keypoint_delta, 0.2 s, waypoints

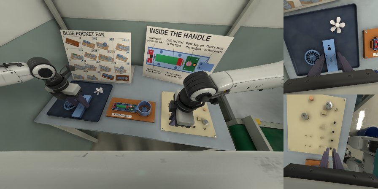R 146 446 156, 0 100 0, -14 0 -99, 14. L -342 474 260, 0 100 0, 99 0 -15, 56. Base. Head 0 55. Camera 495, 0 82 57, 100 0 0

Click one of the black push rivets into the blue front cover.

L500500500483500503517499498 B500500500
